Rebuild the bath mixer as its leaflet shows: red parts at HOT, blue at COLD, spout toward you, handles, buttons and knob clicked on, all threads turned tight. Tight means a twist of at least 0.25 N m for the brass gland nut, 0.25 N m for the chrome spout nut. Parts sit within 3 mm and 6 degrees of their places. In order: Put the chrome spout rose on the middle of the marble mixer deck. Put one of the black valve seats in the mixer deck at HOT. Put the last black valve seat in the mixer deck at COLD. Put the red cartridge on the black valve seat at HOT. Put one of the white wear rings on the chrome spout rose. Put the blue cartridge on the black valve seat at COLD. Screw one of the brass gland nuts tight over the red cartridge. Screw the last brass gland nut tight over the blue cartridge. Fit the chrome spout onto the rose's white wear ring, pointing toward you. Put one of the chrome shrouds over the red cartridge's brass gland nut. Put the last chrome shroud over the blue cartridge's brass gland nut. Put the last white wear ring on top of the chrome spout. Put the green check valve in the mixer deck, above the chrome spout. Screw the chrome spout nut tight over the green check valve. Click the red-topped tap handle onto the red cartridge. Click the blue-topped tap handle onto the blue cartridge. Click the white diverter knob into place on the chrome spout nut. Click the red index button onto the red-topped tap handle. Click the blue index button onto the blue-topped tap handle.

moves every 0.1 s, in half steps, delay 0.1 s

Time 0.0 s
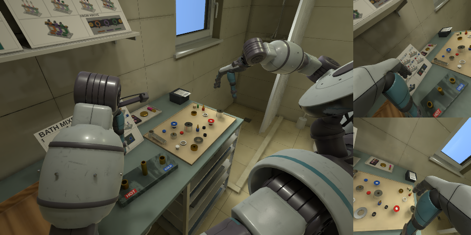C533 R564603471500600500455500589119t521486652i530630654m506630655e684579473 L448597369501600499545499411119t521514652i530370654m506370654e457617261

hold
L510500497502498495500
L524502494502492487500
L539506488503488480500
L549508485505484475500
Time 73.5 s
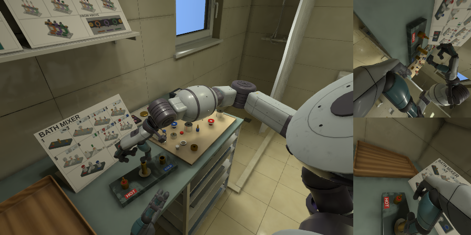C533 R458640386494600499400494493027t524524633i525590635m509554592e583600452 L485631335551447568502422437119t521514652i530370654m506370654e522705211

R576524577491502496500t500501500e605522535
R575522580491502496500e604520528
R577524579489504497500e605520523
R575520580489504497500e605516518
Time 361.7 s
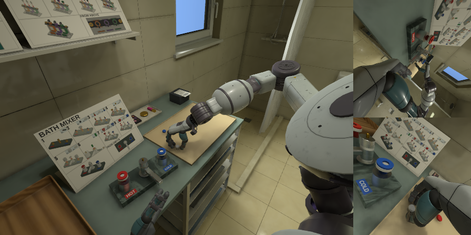C533 R499665432500600500409500542032t522532653i533585655m509585655e628579457 L485631335551447568502422437119t521514652i530370654m506370654e521705212

hold
Rt500504500i500495500m500496500
Rt500505500m500494500
Rt500505500i500495500
Rt500505500i500495500m500494500
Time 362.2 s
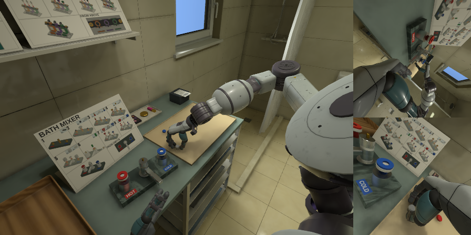C533 R499665432500600500409500542023t522536653i533580655m509579655e628579457 L485631335551447568502422437119t521514652i530370654m506370654e521705212

Rt500504500i500495500m500494500
Rt500504500i500495500m500494500
Rt500499500i500494500m500499499
Ri500494500
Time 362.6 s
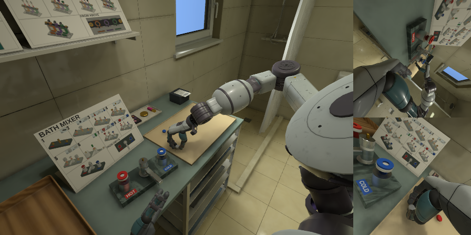C533 R499665432500600500409500542017t522538654i534575655m509575655e628579457 L485631335551447568502422437119t521514652i530370654m506370654e521705212

Rt500507498i500498499m499495498
Rt501519495i499495498m499490497
Rt502521494i499495497
Rt502522494i498492497m499490496
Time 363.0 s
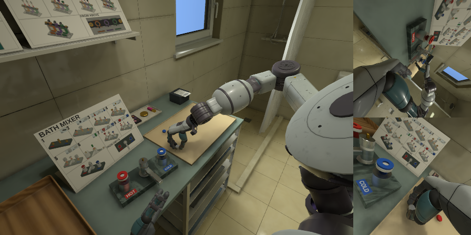C533 R499665432500600500409500542014t522540653i534573654m509574655e628579457 L485631335551447568502422437119t521514652i530370654m506370654e521705212

Rt502522493i498491496m499489495
hold
Rt501521493m500488495
hold
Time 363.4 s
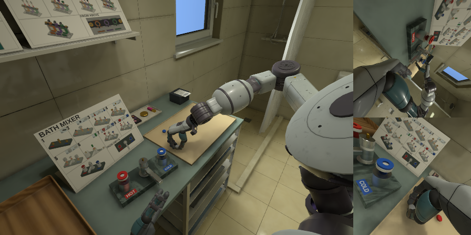C533 R499665432500600500409500542013t522540653i534573654m508574655e628579457 L485631335551447568502422437119t521514652i530370654m506370654e521705212

hold
R500492500
R500478500
R500456500
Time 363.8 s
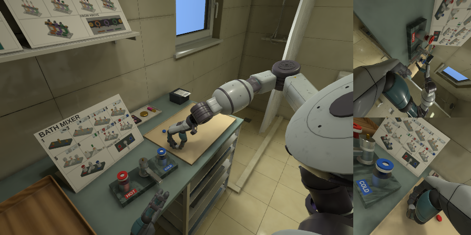C533 R499663432500600500409500542013t522540653i534573654m509574655e628578457 L485631335551447568502422437119t521514652i530370654m506370654e521705212

R498436496e508466494
R489416483500494500500e497456490
R473402467500486500500e484448488
R457416446499482498500e459454488
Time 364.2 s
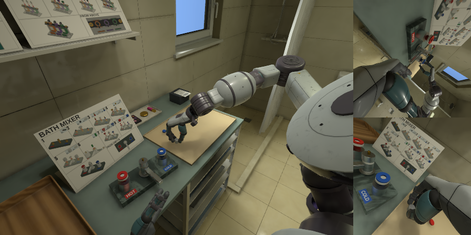C533 R496647429500600501407499538013t522540653i534573654m509574655e628571456 L485631335551447568502422437119t521514652i530370654m506370654e522705212

R442434429499480498500e436458487
R432454416500478500500e419464484
R428464412500478500500e411470482
R428470409498478501500e409474478
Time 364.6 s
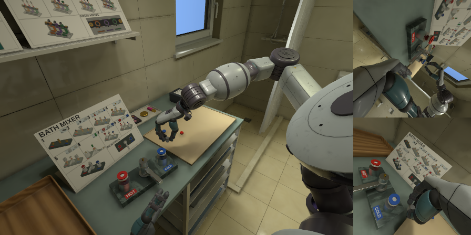C533 R483636413500600501403500524013t522540653i534573654m509574655e613563453 L485631335551447568502422437119t521514652i530370654m506370654e522705212

R428470409498480501500i499491497e410476476
R431472414498480501500t501522493m499487494e415478473
R436474419500480500500t501523492i498490497m499486494e420484473
R445478432500484500500t501525491m499486493e432488475
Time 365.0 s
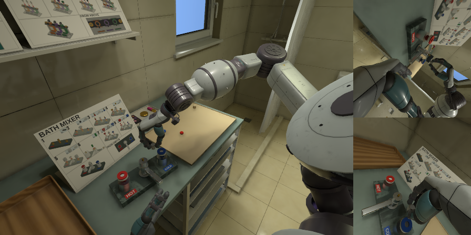C533 R467630393501600501400501508013t522540653i534573654m509574655e595558447 L485631335551447568502422437119t521514652i530370654m506370654e522705212

R456484444499486503500t502526491i497489497m499485493e448492480
R472500465499490503500t502527490i498488496m499484493
R485516481498494501500t502529489i498487495m499484492
R494522494
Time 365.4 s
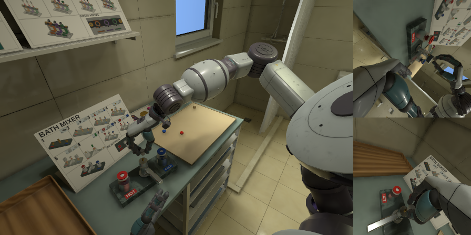C533 R462630387500600500400500502013t522540653i534573654m509574655e586558444 L485631335551447568502422437119t521514652i530370654m506370654e522705212

R497520499
R500512500
hold
hold
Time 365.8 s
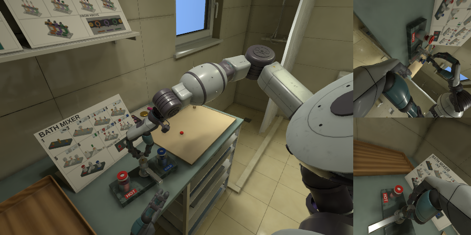C533 R462632386500600500400500502013t522540653i534573654m510574655e585559445 L485631335551447568502422437119t521514652i530370654m506370654e522705212

hold
hold
R501506502503500505500
R503512501504500507500
R503514501503500505500
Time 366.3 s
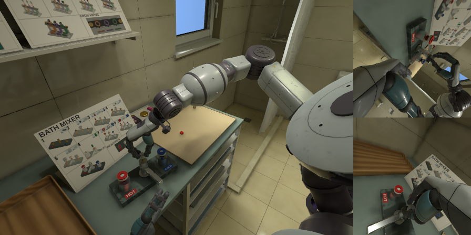C533 R462633387498600501400498502013t522540653i534573654m510574655e586560445 L485631335551447568502422437119t521514652i530370654m506370654e522705212

R502512499
R500508500
hold
hold
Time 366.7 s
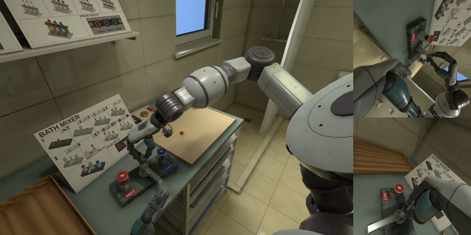C533 R462635387497600502400497502013t522540653i534573654m510574655e586561446 L485631335551447568502422437119t521514652i530370654m506370654e522705212

hold
hold
R500508500
R500516500e497500499
R500522500
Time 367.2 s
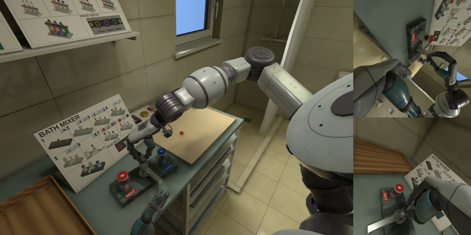C533 R462637387497600502400497502013t522540653i534573654m510574655e586561446 L485631335551447568502422437119t521514652i530370654m506370654e522705212

R500522500
R500528500
R501532502
Rt503529489m498485494
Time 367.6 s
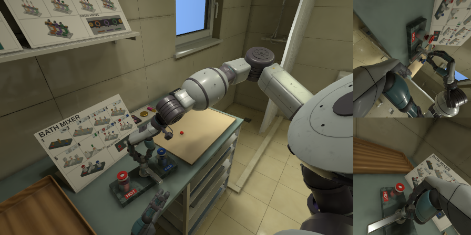C533 R462637387496600502400496502012t522540653i534572654m510574654e586562446 L486631335551447568503422437119t521514652i530370654m506370654e522705212

R501528502501500497500
R499518503
R499508503
R499500503
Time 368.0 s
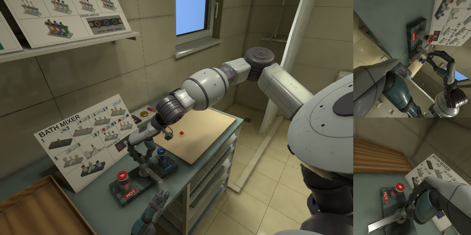C533 R462637386497600502400496502012t522541653i534573654m508574654e586561446 L485631335551447568502422437119t521514652i530370654m506370654e522705212

R499492503
hold
hold
hold
R498496501t501515496i498493498m500492497
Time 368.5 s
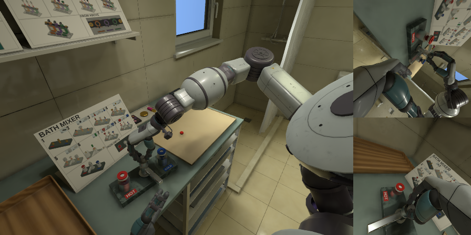C533 R462637386497600502400497502013t522540653i534573654m508574655e586561446 L485631335551447568502422437119t521514652i530370654m506370654e522705212

R498500501t500499500i500499500m500499500
Ri500501500m500501500e502494499
R501496502
R501486502t500500499i500501500m500501500
R502474504i500501500m500501500
R509464509t500496499i500505499m500505499
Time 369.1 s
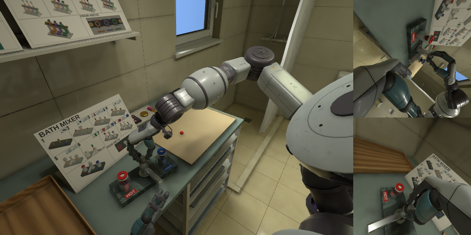C533 R462635387497600502400497502017t522538653i535575655m508576655e586560445 L485631335551447568502422437119t521514652i530370654m506370654e522705212

R517464514t499493500i500509500m500508499
R519476515i499508500m501508499e528488505
R516490512i499505501e521494505
R509500509m501502500e514498504
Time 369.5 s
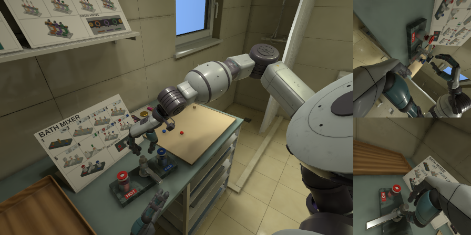C533 R465629389497600502400497502031t521532653i534583654m509583654e591558446 L485631335551447568502422437119t521514652i530370654m506370654e522705212

R502502504i500501500e503500501
hold
hold
Ri500501500
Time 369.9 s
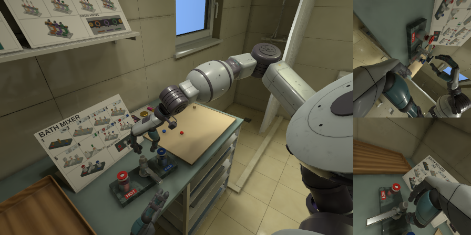C533 R466629390497600502400497502033t521531653i534584654m509585654e592558446 L485631335551447568502422437119t521514652i530370654m506370654e522705212

Rt500495502i499507502m499496498
Rt500482503i496520503m498480484
Rt500469502i495534501m498471463
Rt501465499i492532498m500476449
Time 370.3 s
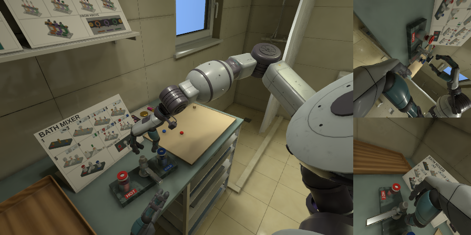C533 R466629390497600502400497502048t521516656i531604658m507565637e592558446 L485631335551447568502422437119t521514652i530370654m506370654e522705212

Rt501473497i493525496m501489457
Rt500483496i493513496m501497479
Rm501499493
Rm500500496
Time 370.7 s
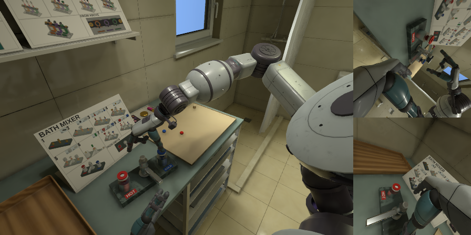C533 R466629390497600502400497502083t522488652i522629653m508553597e592558446 L485631335551447568502422437119t521514652i530370654m506370654e522705212

hold
hold
hold
R507504512t500507502i500492502
R516508525500498500500t500510502i500488502
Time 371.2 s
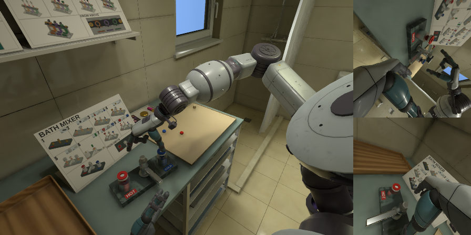C533 R466629390497600502400497502085t521486652i522629653m508554593e592558447 L485631335551447568502422437119t521514652i530370654m506370654e522705212

R531518549t500513501i500486501e547516520
R543524572499498498500t500512500i500488500e564526527
R554530587499496498500t500510500i500490500e582532531
R557534594497496499500t500510500i500490500e586540529
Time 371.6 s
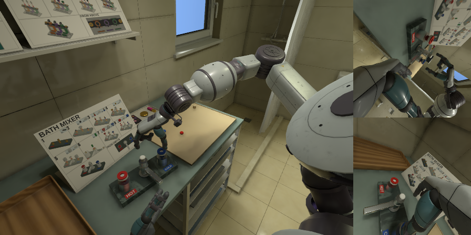C533 R473633401497600502400497500061t522501653i522612654m508554593e604563452 L485631335551447568502422437119t521514652i530370654m506370654e522705212

R559536598499496498500t500509500i500489494e587544526
R559536598499496498500t500510495i501489488e587542522
R559536598499496498500t501510488i502490483e584540516
R561536597499496498500t502510484i503491486e578534510
